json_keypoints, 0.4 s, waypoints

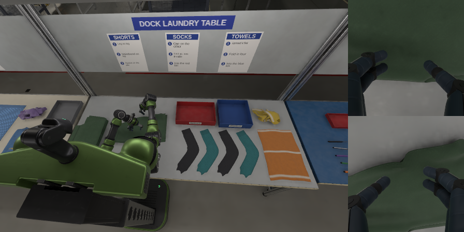R 662 -37 82, 4 0 -100, 6 -100 0, 53, tips 0 -35 145, 12 36 146, -12 35 146. L 498 31 82, 0 0 -100, 4 -100 0, 59, tips 0 38 145, 12 -38 146, -12 -37 146. Base. Camera -121 -406 1248, 55 9 -83, 8 -100 -5
{"right": {"points": [657.4, -37.1, 202.0, 660.1, -0.5, 82.1, 664.5, -73.3, 82.2], "thumb": [0.0, -34.7, 145.2], "index": [11.5, 35.6, 146.5], "middle": [-11.5, 35.0, 146.3]}, "left": {"points": [497.9, 30.7, 201.9, 500.2, -8.4, 81.8, 496.7, 70.0, 81.9], "thumb": [0.0, 38.1, 145.5], "index": [11.5, -37.8, 146.4], "middle": [-11.5, -37.4, 146.2]}, "base": [0.0, 0.0, 0.000]}

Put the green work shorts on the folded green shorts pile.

{"right": {"points": [645.6, -17.8, 178.1, 644.1, 24.0, 58.1, 646.0, -59.6, 58.1], "thumb": [0.0, -41.1, 145.2], "index": [11.5, 39.5, 146.5], "middle": [-11.5, 39.7, 146.1]}, "left": {"points": [452.9, -14.9, 178.4, 454.6, -56.4, 58.3, 452.1, 27.1, 58.5], "thumb": [0.0, 40.8, 145.9], "index": [11.5, -39.9, 146.8], "middle": [-11.5, -39.8, 146.6]}, "base": [-0.1, 0.0, 0.000]}
